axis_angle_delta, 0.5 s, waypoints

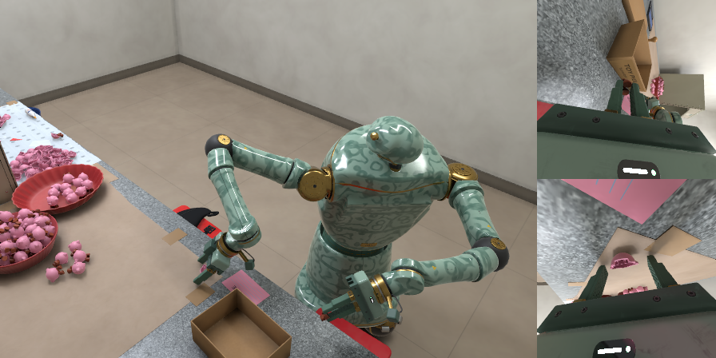R 400 -591 19, -6 -63 -77, 100 -8 -1, 70. L 623 -258 102, 16 -90 -41, -31 -44 84, 14. Camera 1238 -470 945, -81 7 -58, 6 100 3

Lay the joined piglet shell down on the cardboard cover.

right position: -0.1 0.3 1.5; rotation: 1.00 -0.08 -0.01 33.6
left position: -0.1 0.0 0.1; gripper: 0.0
